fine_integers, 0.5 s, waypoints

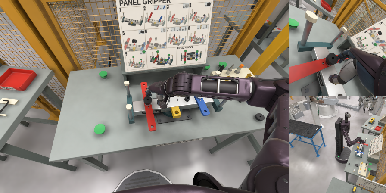R 447 -102 104, 1 0 -100, 82 57 1, 50, tips 13 10 104, 21 74 105, 6 72 106, -8 34 55, -18 32 50. Base. Head -8 55. Camera 123 -12 603, 57 -8 -82, -14 -99 0
44722,-10182,10405,14534,27796,73,4999,1298,1048,10407,2072,7399,10540,570,7216,10573,-801,3423,5491,-1784,3232,4977,0,0,0,-1413,9593

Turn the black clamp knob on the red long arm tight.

40224,-8534,10371,14560,27790,52,4253,1295,1055,10409,1833,6287,10534,577,6882,10561,-804,3428,5448,-1761,3212,4937,6,-18,-7,-1395,9590
